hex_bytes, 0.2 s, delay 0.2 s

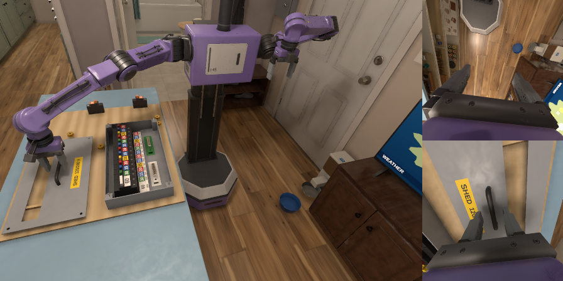R -513 672 566, 0 100 0, -95 0 -31, 45. L 350 427 966, 0 100 0, 95 0 31, 94. Base. Camera 1562, 6 66 75, 100 -9 0

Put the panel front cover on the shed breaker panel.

8037FE80480080080085B800800800800800800000800800800
